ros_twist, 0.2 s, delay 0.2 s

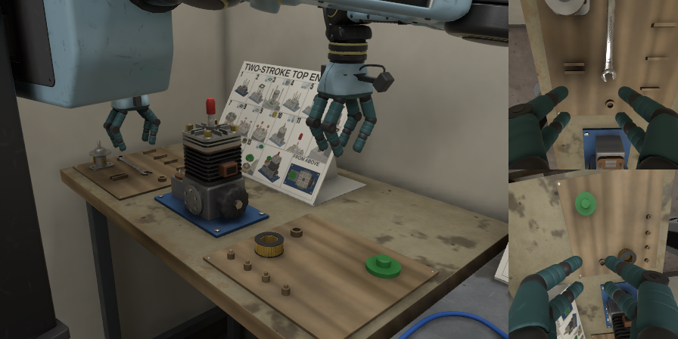R 382 -233 195, 0 1 -100, -94 34 0, 26, tips 19 -20 130, 19 21 131, -19 21 131, -19 -21 131. L 388 322 99, 1 -1 -100, 97 -22 1, 59, tips 19 38 131, 19 -38 131, -19 -38 131, -19 38 131. Base. Camera -278 -561 412, 74 57 -34, 61 -79 0

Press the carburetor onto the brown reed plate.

right_twist: {linear: {x: 0.000, y: 0.000, z: 0.000}, angular: {x: 0.00, y: 0.00, z: 0.00}}
right_gripper: {position: 0.025}
right_thumb: {thumb_x: 0.000, thumb_y: 0.000, thumb_z: 0.000}
right_index: {index_x: 0.000, index_y: 0.000, index_z: 0.000}
right_middle: {middle_x: 0.000, middle_y: 0.000, middle_z: 0.000}
right_ring: {ring_x: 0.000, ring_y: 0.000, ring_z: 0.000}
left_twist: {linear: {x: -0.003, y: 0.234, z: 0.009}, angular: {x: 0.00, y: 0.00, z: 0.00}}
left_gripper: {position: 0.060}
left_thumb: {thumb_x: 0.000, thumb_y: 0.000, thumb_z: 0.000}
left_index: {index_x: 0.000, index_y: 0.000, index_z: 0.000}
left_middle: {middle_x: 0.000, middle_y: 0.000, middle_z: 0.000}
left_ring: {ring_x: 0.000, ring_y: 0.000, ring_z: 0.000}
cmd_vel: {linear: {x: 0.000, y: 0.000}, angular: {z: 0.00}}
